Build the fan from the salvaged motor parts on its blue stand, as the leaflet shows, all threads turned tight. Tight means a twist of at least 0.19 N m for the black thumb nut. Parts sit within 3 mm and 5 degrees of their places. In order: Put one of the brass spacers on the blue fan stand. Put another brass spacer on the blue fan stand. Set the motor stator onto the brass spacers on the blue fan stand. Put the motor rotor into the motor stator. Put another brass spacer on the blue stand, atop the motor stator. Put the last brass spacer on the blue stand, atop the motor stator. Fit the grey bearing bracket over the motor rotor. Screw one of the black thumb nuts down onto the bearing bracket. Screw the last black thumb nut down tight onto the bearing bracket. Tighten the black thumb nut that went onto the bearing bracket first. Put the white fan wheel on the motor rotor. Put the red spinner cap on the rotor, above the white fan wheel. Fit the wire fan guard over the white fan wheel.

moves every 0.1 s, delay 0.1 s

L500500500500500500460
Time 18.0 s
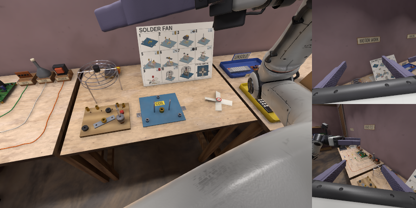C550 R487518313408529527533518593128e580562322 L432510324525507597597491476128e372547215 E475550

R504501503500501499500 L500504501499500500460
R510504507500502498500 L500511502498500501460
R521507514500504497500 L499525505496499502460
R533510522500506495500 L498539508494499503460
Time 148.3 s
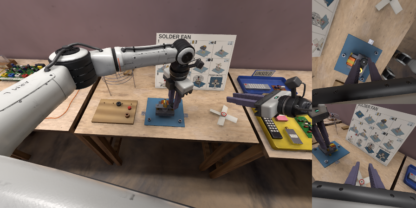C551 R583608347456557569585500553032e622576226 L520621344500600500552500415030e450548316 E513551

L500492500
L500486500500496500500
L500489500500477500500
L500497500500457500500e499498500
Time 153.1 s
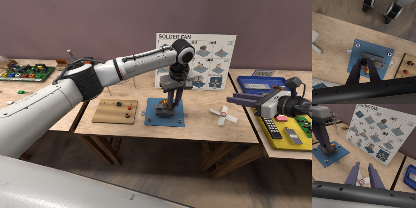C551 R583609347456557569585500553032e622577226 L520621344500600500404500473024e451558314 E513551

L500500501500554500500
L501500501500553499500
L501500501500553499500
L501500500500554499500e498493502
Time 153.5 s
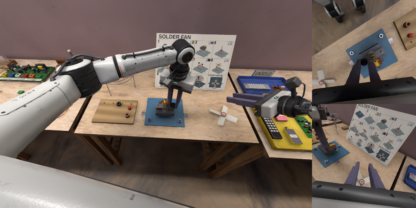C551 R583609347456557569585500553032e623577226 L520621344500600500419500559024e451555315 E513551

L501500500500555499500
L501500500500554500500
L501500500500554500500
L501500500500554499500
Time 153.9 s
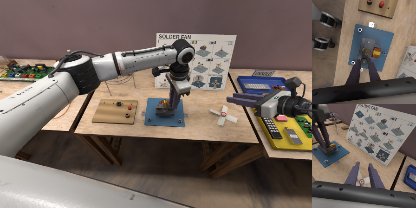C551 R583609347456557569585500553032e623577226 L520621344500600500478500598024e451553315 E513551

L501500500500554499500e500494502
L501499500500554499500
L501499500500554500500
L501499500500554500500
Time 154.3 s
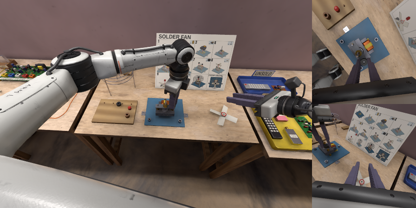C551 R583609347456557569585500553032e622577226 L519621344500600500556500583024e450551316 E513551

L501499500500554499500
L501499500500554499500e499495501
L501499500500553499500
L501499500500553499500
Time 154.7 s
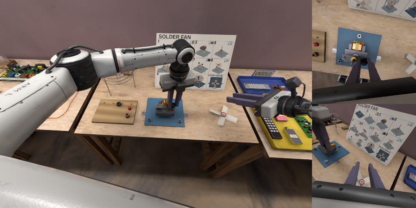C551 R583609347456557569585500553032e622577226 L520621344500600500599500517024e450550316 E513551

L501499499500554499500
L500499499500554499500
L500499500500554499500e500495502
L500499500500550500500
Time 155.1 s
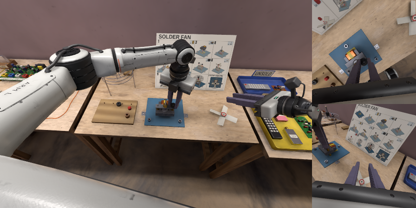C551 R583609347456557569585500553032e622577226 L520621344500600500574500433024e450548316 E513551

L500499500500531500500
L500499500500511500500
hold
hold
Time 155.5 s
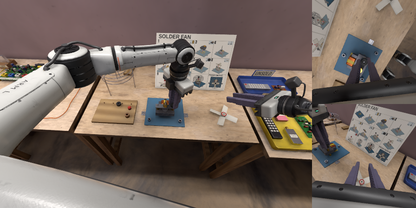C551 R583608347456557569585500553032e622576226 L520621344500600500553500415024e450548316 E513551

L500499500500500500510
L500499500500500500506
hold
hold
hold
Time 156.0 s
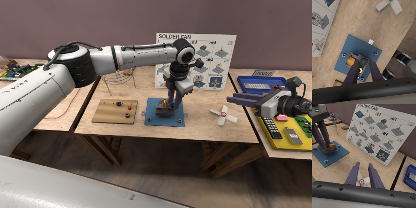C551 R583608347456557569585500553032e622576226 L520620344500600500552500415034e450547316 E513551

hold
L500496500
L500488500
L500486500500488500500
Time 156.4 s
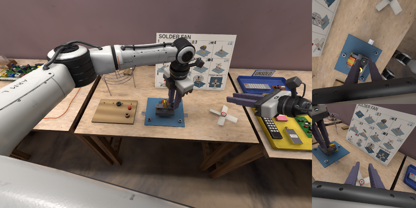C551 R583608347456557569585500553032e622576226 L520618344500600500552500415030e450546316 E513551

L500493500500467500500
L500499500500452500500e500499500
L500500500500447500500
L500499500500446500500
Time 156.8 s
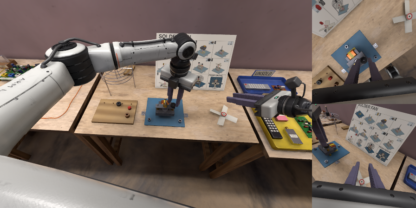C551 R583608347456557569585500553032e622577226 L520616344500600500588500453030e450546316 E513551

L500500500500446500500
L500501500500446500500e501501500
L500501499500446500500
L500500500500446500500
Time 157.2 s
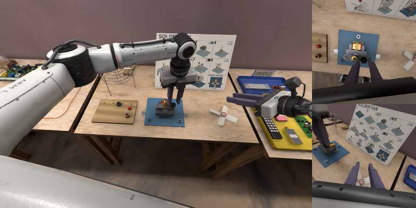C551 R583609347456557569585500553032e622577226 L520616344500600500591500541030e450547316 E513551

L499500500499446500500
L500500500500446500500
L500500500500446500500e500501500
L500500499500447500500
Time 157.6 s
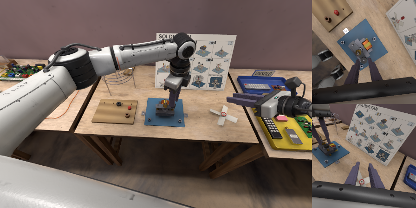C551 R583609347456557569585500553032e622576226 L520617344500600500542500591030e450549316 E513551

L500500500500446500500
L500500500500446500500
L500500500500446500500e502502500
L500500500500446500500
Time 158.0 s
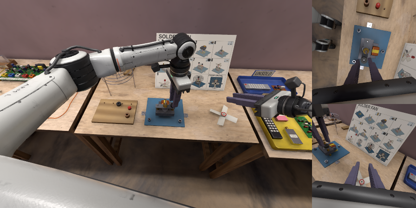C551 R583609347456557569585500553032e622577226 L520616344500600500454500589030e450550316 E513551

L500500500500447500500
L500500500499447500500
L500500500499446500500e501503499
L500500500500446500500
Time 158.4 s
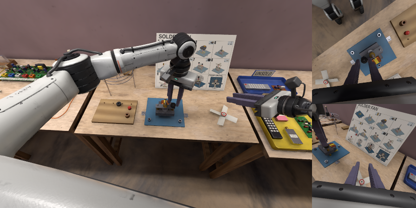C551 R583609347456557569585500553032e622577226 L520617344500600499404500528030e450552315 E513551

L500500500500446500500
L500500500500446500500
L500500500500446500500e501504499
L500500500500446500500
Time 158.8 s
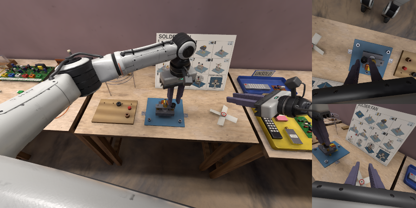C551 R583609347456557569585500553032e622577226 L520616344500600500409500459030e451554315 E513551

L500500500500447500500
L500505500500459500500
L500513500500480500500
L500514500
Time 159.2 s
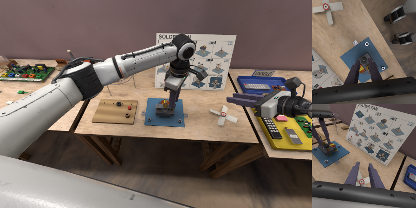C551 R583609347456557569585500553032e622577226 L520618344500600500454500411030e451557314 E513551

hold
L500501500500500500500
hold
L501500500500500500486
hold
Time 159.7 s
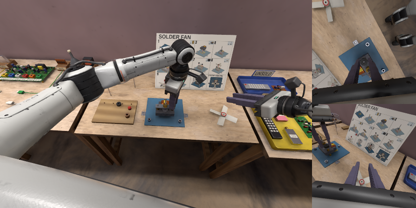C551 R583609347456557569585500553032e622577226 L520621344500600500456500410030e451559313 E513551

hold
hold
hold
hold
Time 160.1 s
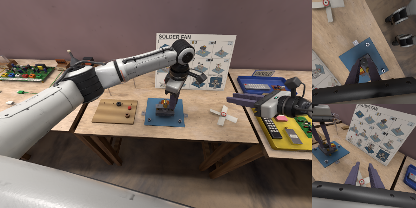C551 R583609347456557569585500553032e622577226 L520621344500600500456500410025e451559313 E513551

L500499500500512500500e498494502
L500499500500534500500
L500499500500549500500
L500499501500553500500
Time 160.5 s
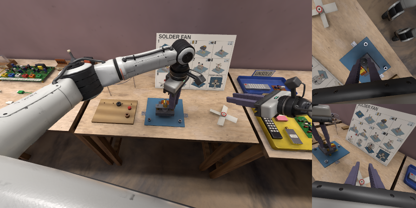C551 R583609347456557569585500553032e622577226 L520621344500600500436500423025e451557314 E513551

L500499501500554500500
L500499501500554500500e499492502
L500499501500553499500
L500499501500553499500
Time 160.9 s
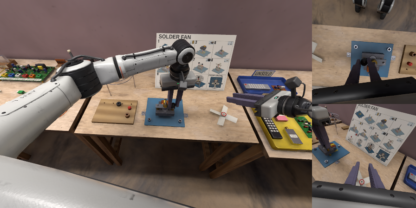C551 R583609347456557569585500553032e622577226 L520621344500600500400500503025e451554315 E513551

L501499501500554499500
L501499501500554499500
L501499501500554499500e499493502
L501499501500555499500
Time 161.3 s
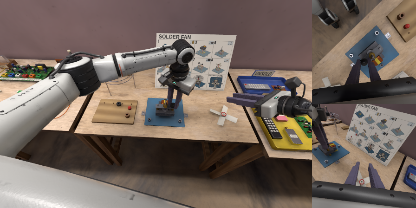C551 R583609347456557569585500553032e623577226 L519621344500600500433500574025e451553315 E513551

L501499501500554499500
L501499500500554499500
L502499500500554499500
L502499500500554499500e499494501
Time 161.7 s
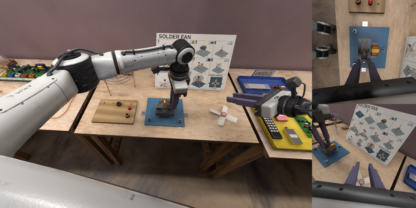C551 R583608347456557569585500553032e622576226 L519621344500600500508500600025e450551315 E513551

L502499500500554499500
L501499500500554500500
L501499499500554500500
L501499499500554500500
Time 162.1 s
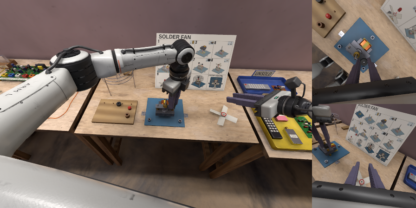C551 R583609347456557569585500553032e622577226 L519621344500600500578500563025e450550316 E513551

L501499499500554500500e500494501
L501499499500555500500
L501499499500554500500
L501499499500554500500
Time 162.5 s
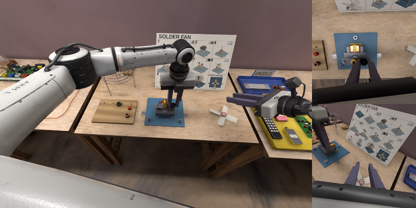C551 R583609347456557569585500553032e622577226 L520621344500600500600500497025e450548316 E513551

L500499499500554500500
L500499499500554500500e500495501
L500499499500542500500
L500499499500521500500
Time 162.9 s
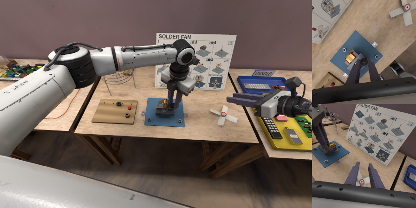C551 R583609347456557569585500553032e622576226 L520621344500600500561500421025e450547316 E513551

hold
hold
L500499500500500500510
L500499500500500500505
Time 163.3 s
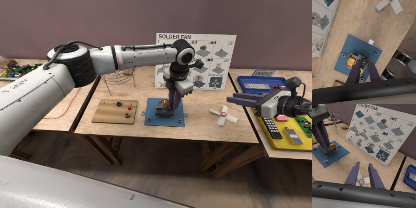C551 R583609347456557569585500553032e622576226 L520621344500600500552500415025e450547316 E513551

hold
hold
hold
L499500500
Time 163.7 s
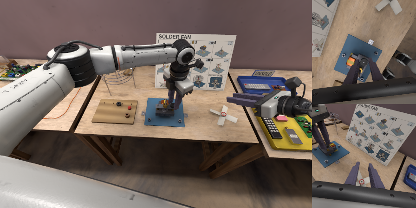C551 R583609347456557569585500553032e622576226 L520621344500600500552500415030e450547316 E513551

L499499500
L500492500
L500485500500497500500
L500488500500480500500
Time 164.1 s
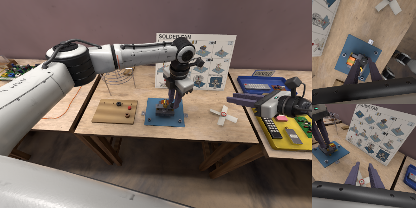C551 R583609347456557569585500553032e622577226 L520618344500600500553500415030e450546316 E513551

L500496500500462500500
L500501500499454500500e501500500
L500500500500452500500
L500499500500452500500
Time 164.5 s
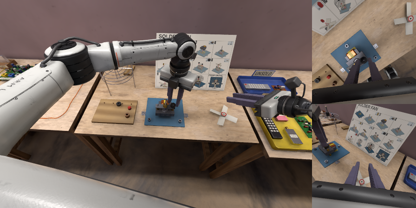C551 R583609347456557569585500553032e622576226 L520616344500600500590500456030e450545316 E513551

L500500500500452500500
L500501500500452500500
L500500500500452500500e500500500
L500500500500452500500
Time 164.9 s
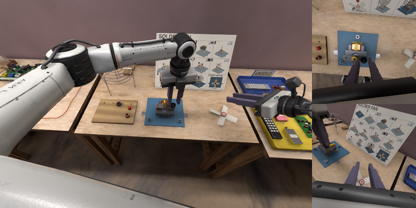C551 R583609347456557569585500553032e622576226 L520616344500600500594500535030e450547316 E513551

L500500500500452500500
L500501500500452500500
L500500500500452500500e501501500
L500499500500452500500
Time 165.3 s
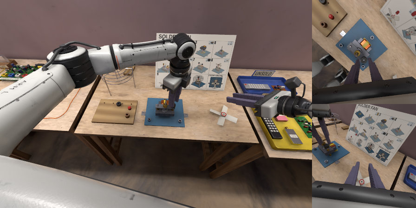C551 R583609347456557569585500553032e622577226 L520617344500600500555500584030e450548316 E513551

L500501500499456500500
L500509500499473500500
L500515500500490500500
L500511500
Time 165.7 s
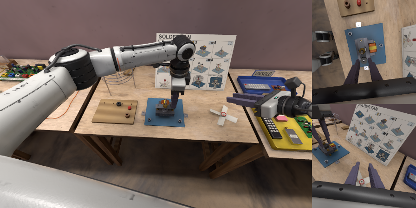C551 R583609347456557569585500553032e622577226 L520619344500600500506500600030e450549316 E513551

L500504500
hold
L500500500500500500486
hold
hold
